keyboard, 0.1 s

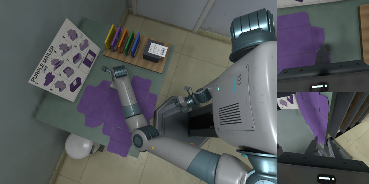R 143 992 113, -81 49 -33, 58 77 -28, 44. L -162 1009 311, -25 97 8, 32 0 95, 0. Base. Camera 1055, -1 97 25, 100 1 0

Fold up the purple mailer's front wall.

R> f1 s1 L> d2 f5 s1
